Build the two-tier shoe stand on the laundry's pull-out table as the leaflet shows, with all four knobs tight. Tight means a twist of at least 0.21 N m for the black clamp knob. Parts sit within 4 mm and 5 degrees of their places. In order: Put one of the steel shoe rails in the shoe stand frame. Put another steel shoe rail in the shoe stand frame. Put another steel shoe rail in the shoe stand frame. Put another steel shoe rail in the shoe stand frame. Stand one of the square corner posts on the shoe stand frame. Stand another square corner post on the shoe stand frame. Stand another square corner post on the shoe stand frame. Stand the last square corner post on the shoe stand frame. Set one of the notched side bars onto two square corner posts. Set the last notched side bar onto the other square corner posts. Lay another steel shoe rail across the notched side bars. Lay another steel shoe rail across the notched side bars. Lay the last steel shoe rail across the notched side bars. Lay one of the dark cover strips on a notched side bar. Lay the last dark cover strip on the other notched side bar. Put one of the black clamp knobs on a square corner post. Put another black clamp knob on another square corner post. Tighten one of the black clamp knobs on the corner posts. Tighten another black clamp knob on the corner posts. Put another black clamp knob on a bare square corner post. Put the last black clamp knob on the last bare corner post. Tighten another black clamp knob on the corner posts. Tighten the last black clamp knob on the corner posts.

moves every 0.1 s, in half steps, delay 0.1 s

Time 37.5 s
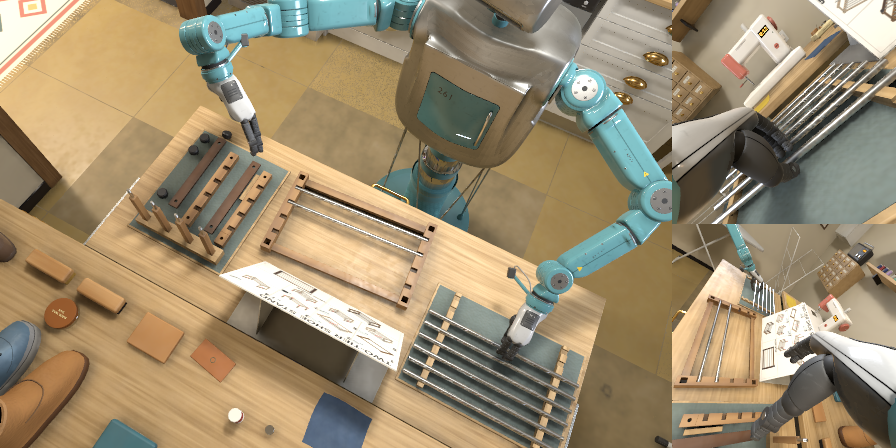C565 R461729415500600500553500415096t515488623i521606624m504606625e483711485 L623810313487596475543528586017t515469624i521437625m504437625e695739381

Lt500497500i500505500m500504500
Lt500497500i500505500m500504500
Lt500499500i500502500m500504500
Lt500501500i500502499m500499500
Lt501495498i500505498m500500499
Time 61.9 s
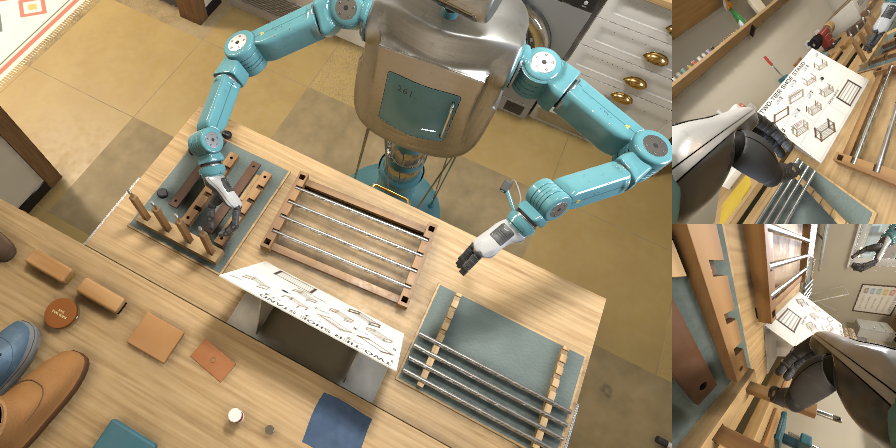C565 R439794383464562430589499453020t515530623i521564625m504567625e453752493 L592757349477596482577529557019t515470624i521436625m504436625e686723404

R500508500 L582458486500522500500
L563468492500516500500
L541480494500512500500
L520490497
hold
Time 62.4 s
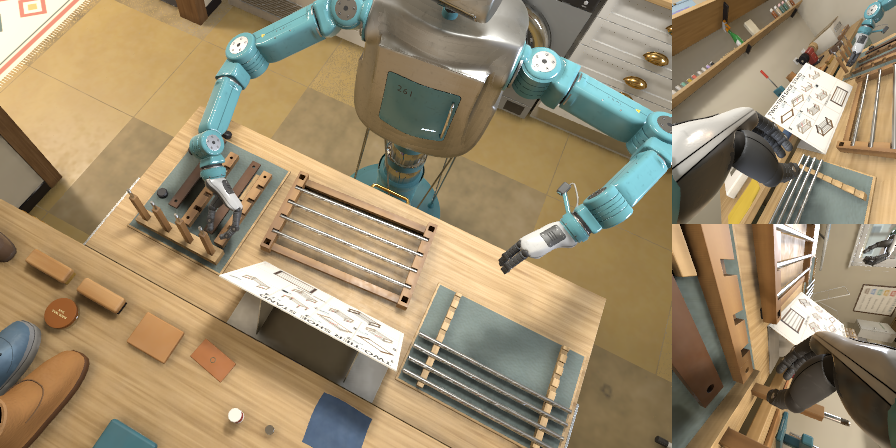C565 R438796383464562430588499453027t515526624i521568626m504568626e454753493 L611747346474595486585530544019t515470624i521436625m504436625e693720412

hold
hold
R495504485502498501500
R487508472
R485512467
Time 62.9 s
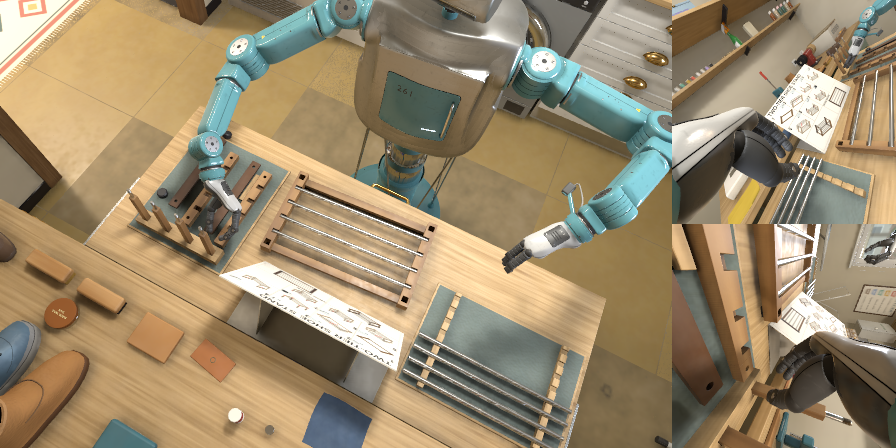C565 R438797381464562430589500454027t515526624i521568626m504568626e454753491 L612747346474595486585530543019t515470624i521436625m504436625e694720412

R486510469
R487510472
R486510475t500504500i500497500m500496500
R489506483t500506500i500491500m500494500
Ri500494500m500494500
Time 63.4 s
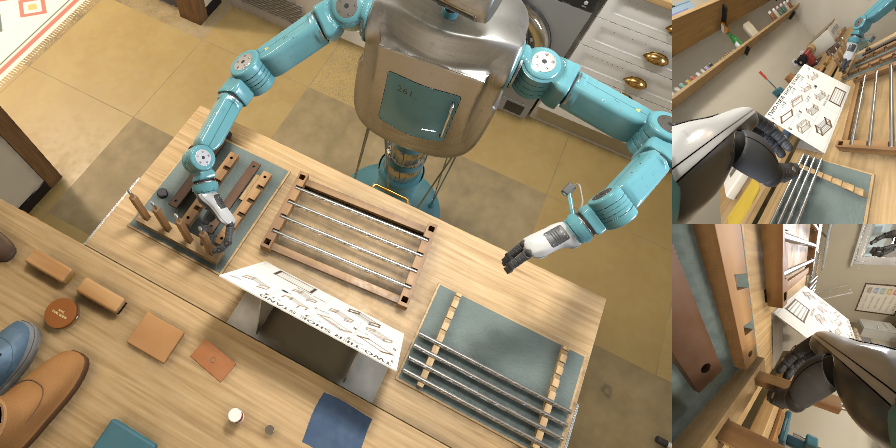C565 R434800373464562430589500454021t515529624i521565626m504565626e458755478 L612747346474596486585530543019t515470624i521436625m504436625e694720412

Rt500505500i500494500m500494500
Rt500504500i500496500m500495500
Rt500500499i500498499m500499499
Rt501505498i500496498m500499498
Rt501510497i500494498m500498498
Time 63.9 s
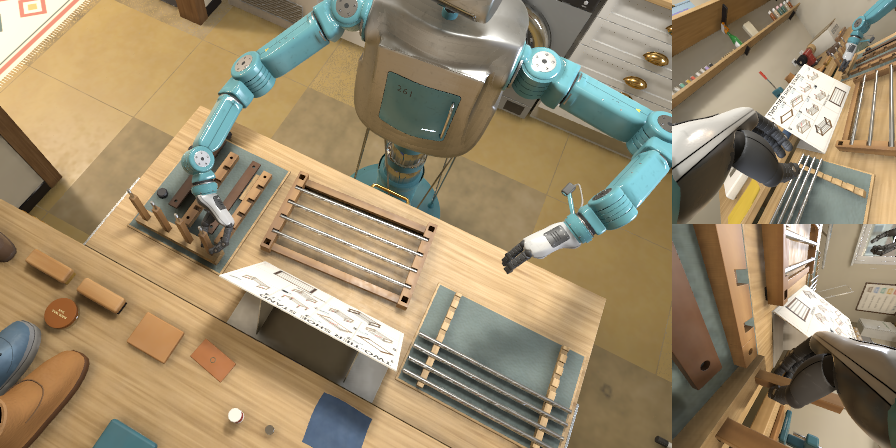C565 R434800373464562431589500454013t515531624i521559625m504560625e458755478 L612747346474596486585530543019t515470624i521436625m504436625e694720412

R500488500t501513497i499493498m500497499
R500466500
R500450500t501511497m500496499
R500448500
R516458504i500492497
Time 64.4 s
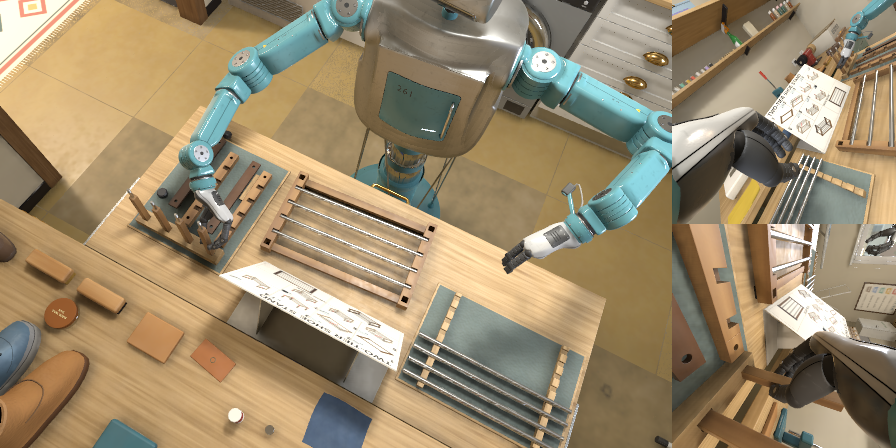C565 R434791373464562431589500454012t515533624i521560625m504560625e456752480 L612747346474595486585530543019t515470624i521436625m504436625e694720412

R544472508e481482533
R573482515500498500500
R593482520
R604484520
R607484517500498500500
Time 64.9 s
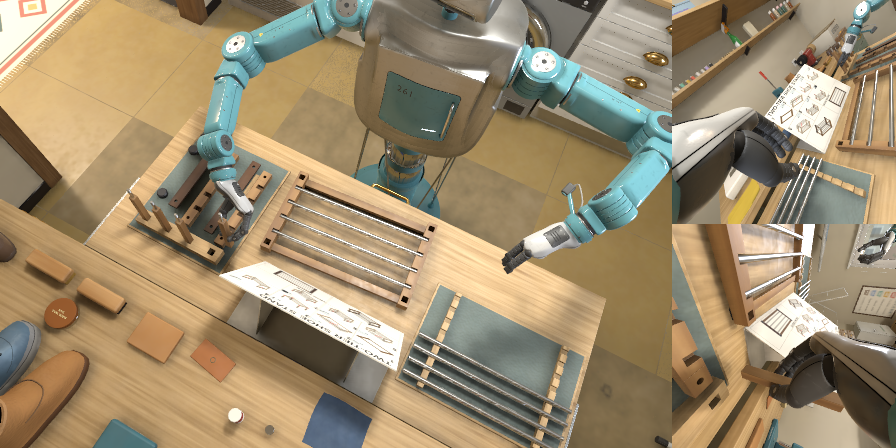C565 R450786376464562430589501454011t515533624i521559625m504560625e452748488 L612747346474595486585530543019t515470624i521436625m504436625e694720412

R607484510501496498500
R609488500
R607494487
R606498474500498500500
R603500466498496499500
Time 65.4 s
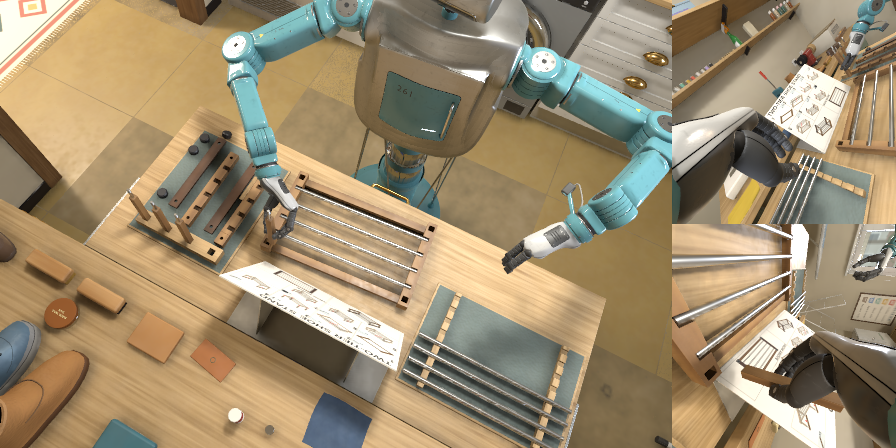C565 R478783376465562430590500456011t515533624i521559625m504560625e452748489 L612747346474596486585530543019t515470624i521436625m504436625e694720412

R602502462
R600504461500498500500
R600504461500498500500
R600504461500498500500
R600504461500498500500
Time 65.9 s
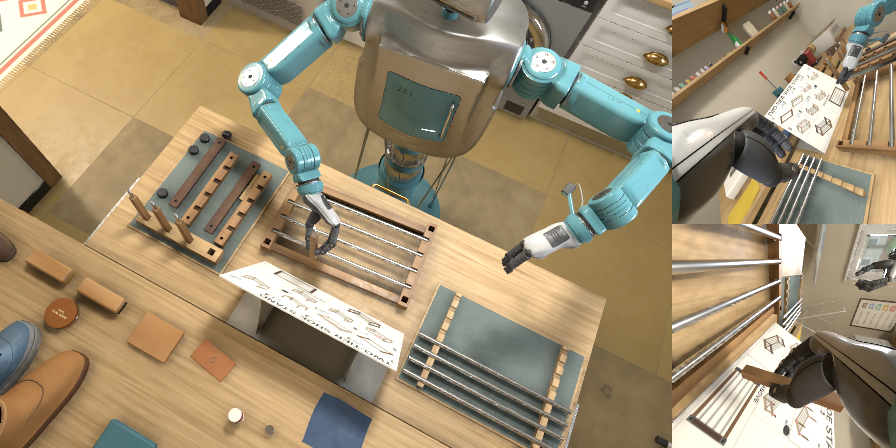C565 R505784366467562429591500458011t515533624i521559625m504560625e463758473 L612747346474596486585530543019t515470624i521436625m504436625e694720412

R600504461
R600504461500498500500
R602504462
R602502462498498499500
R602502462
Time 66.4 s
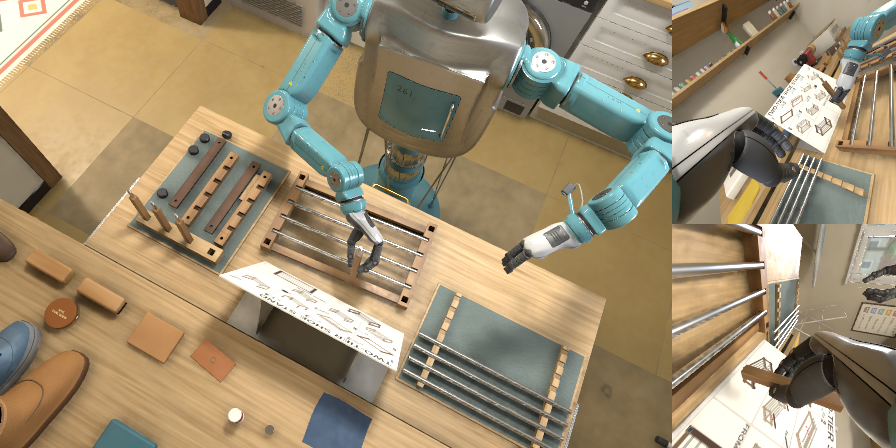C565 R534785354468562428591500460011t515533624i521559625m504560625e485765454 L612747346474596486585530543019t515470624i521436625m504436625e694720412

R600504461500498500500
R598504462500496500500
R593504462
R580502470e563476462
R559502479e538468467
